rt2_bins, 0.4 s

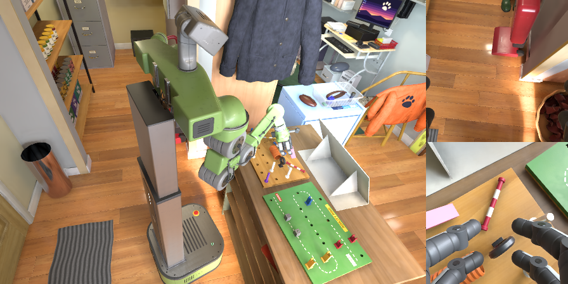R 567 -108 140, 32 -36 -88, -69 -72 5, 29, tips 18 -23 147, 18 22 146, -18 23 147, -18 -22 146. L 139 679 314, 8 49 -87, 99 -17 0, 126, tips 18 74 147, 18 -74 147, -18 -74 147, -18 74 147. Base. Camera -280 -704 1093, 38 61 -70, 88 -47 6

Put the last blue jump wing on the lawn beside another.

0 129 203 130 131 129 165 195 128 128 128 128 128 128 128 128 128 128 128 128 128 128 128 128 128 128 0 128 128 128 128 128 128 128 128 128 128 128 128 128 128 128
